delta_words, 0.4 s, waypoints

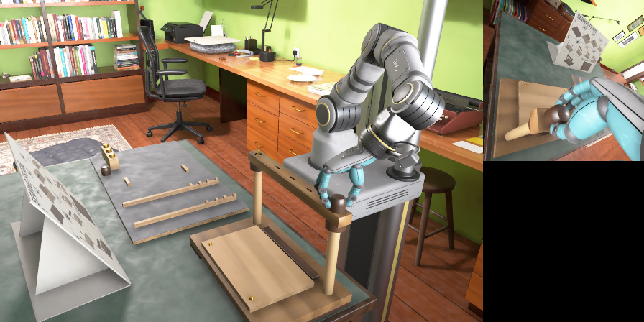R 179 375 636, 0 100 -1, -96 0 26, 21, tips 9 23 104, 20 56 105, 5 56 104. Base. Camera 620, 0 42 91, 100 0 0

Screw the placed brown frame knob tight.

R up 1 cw 13 close 19t514516495i498490497m500495499 B500500500
